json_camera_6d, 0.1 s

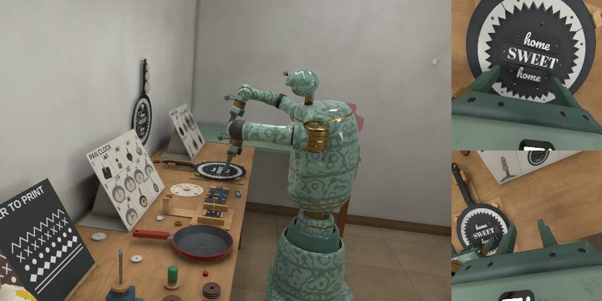R 23 -147 2016, -40 85 32, 23 -25 94, 44. L 9 77 1827, -31 90 29, 12 -27 96, 106. Base. Camera 631, 8 -96 -28
{"right": {"position": [0.023, -0.147, 2.016], "rotation": [-0.886, -0.454, 0.091, 0.226, -0.251, 0.941], "gripper": 0.044}, "left": {"position": [0.009, 0.077, 1.827], "rotation": [-0.942, -0.334, 0.021, 0.116, -0.268, 0.956], "gripper": 0.106}, "base": [0.000, 0.000, 0.000]}

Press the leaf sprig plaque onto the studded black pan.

{"right": {"position": [0.023, -0.147, 2.016], "rotation": [-0.886, -0.454, 0.093, 0.228, -0.251, 0.941], "gripper": 0.044}, "left": {"position": [0.017, 0.062, 1.786], "rotation": [-0.943, -0.333, -0.010, 0.084, -0.268, 0.960], "gripper": 0.106}, "base": [0.000, 0.000, 0.000]}
